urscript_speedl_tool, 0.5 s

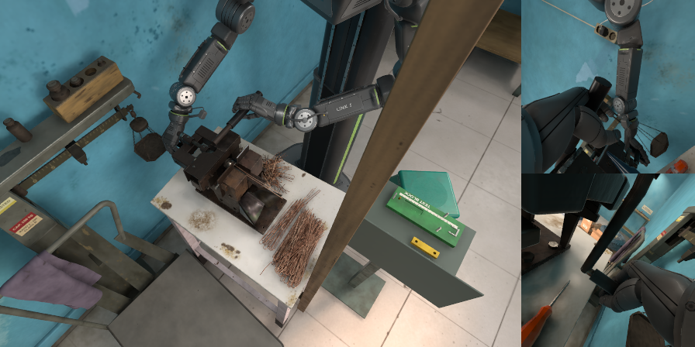R -288 895 601, 9 99 -14, -57 -6 -82, 0, tips 12 35 104, 18 42 106, 3 41 105, -11 42 102, -23 44 92. L -72 731 640, -79 61 10, 54 76 -36, 23, tips 13 -22 104, 18 -57 105, 3 -57 105, -11 -58 102, -23 -67 92. Base. Camera 925, -2 87 50, 100 2 0

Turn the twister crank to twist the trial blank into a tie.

speedl(in_tool([0.014, 0.166, -0.048, -0.33, 0.17, -0.07]), a=5) # right
rq_move(255) # right
set_thumb([0.000, 0.000, 0.000]) # right
set_index([0.000, 0.000, 0.000]) # right
set_middle([0.000, 0.000, 0.000]) # right
set_ring([0.000, -0.007, 0.000]) # right
set_little([0.000, -0.010, 0.000]) # right
speedl(in_tool([0.000, 0.000, 0.000, 0.00, 0.00, 0.00]), a=5) # left
rq_move(190) # left
set_thumb([0.000, 0.000, 0.000]) # left
set_index([0.000, 0.000, 0.000]) # left
set_middle([0.000, 0.000, 0.000]) # left
set_ring([0.000, 0.000, 0.000]) # left
set_little([0.000, 0.000, 0.000]) # left
set_base([0.000, 0.000, 0.000])
